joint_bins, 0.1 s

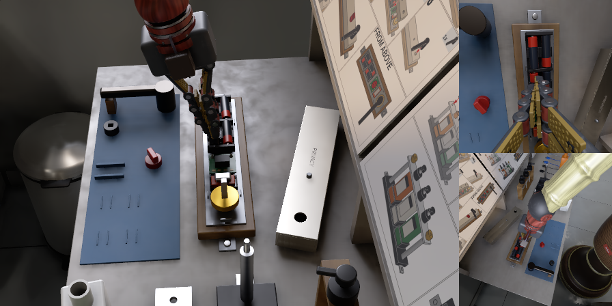R joints 12 15 51 81 -14 21 125, 612 -150 54, 19 -13 -97, 80 -56 23, 0. Torso joints 259. Camera 219 -725 707, 42 55 -72, 79 -62 -2

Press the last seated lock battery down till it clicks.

128 130 129 127 127 127 129 0 128
